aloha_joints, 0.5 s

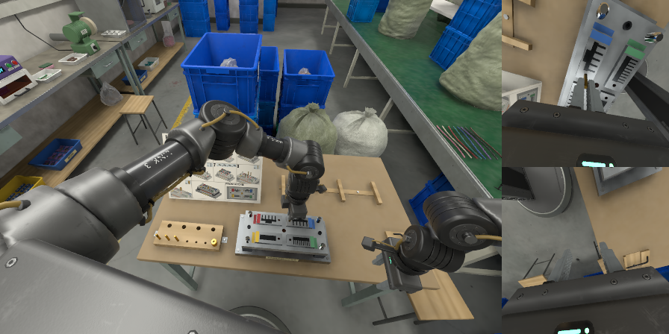R joints 88 42 -120 129 -66 -20 78, 363 -279 185, 0 0 -100, 100 9 0, 52. L joints 81 -7 -114 73 -66 -2 -80, 496 -17 140, 0 0 -100, -94 -33 0, 7. Torso joints 907. Base. Camera 125 22 800, 63 19 -75, 29 -96 0
[1.413, -0.114, -1.981, 1.268, -1.147, -0.040, -1.397, 0.06, 1.531, 0.732, -2.087, 2.253, -1.152, -0.355, 1.365, 0.47, 0.907, 0.000, 0.000, 0.000]

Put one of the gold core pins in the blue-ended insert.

[1.388, -0.128, -1.999, 1.225, -1.129, -0.041, -1.420, 0.00, 1.531, 0.733, -2.087, 2.251, -1.151, -0.354, 1.363, 0.47, 0.907, 0.000, 0.000, 0.000]
